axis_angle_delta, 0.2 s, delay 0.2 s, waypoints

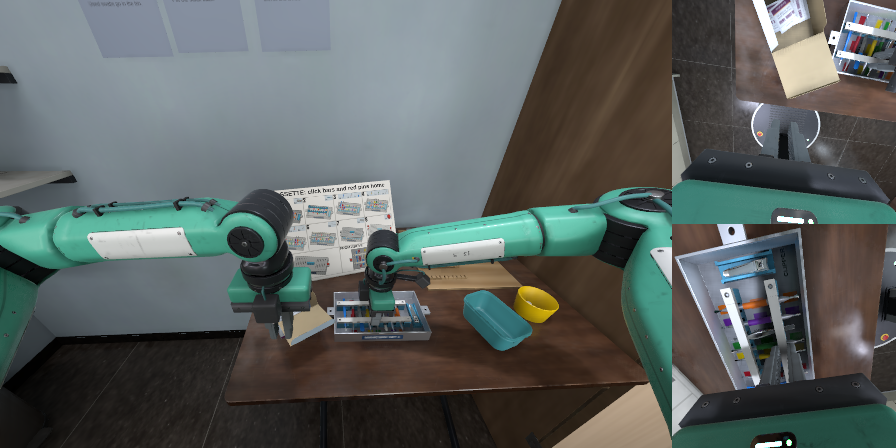R 512 -116 810, 0 1 -100, -100 2 0, 11. L 388 80 951, 0 -1 -100, -3 -100 1, 13. Base. Camera 146 -4 1299, 86 -3 -50, -4 -100 0

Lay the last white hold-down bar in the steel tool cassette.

right position: 0.0 0.0 0.0; rotation: -0.12 0.99 -0.11 0.5; gripper: 2.1
left position: 0.0 0.0 0.0; rotation: 0.75 -0.66 -0.02 0.5
base: 0.0 0.0 0.0
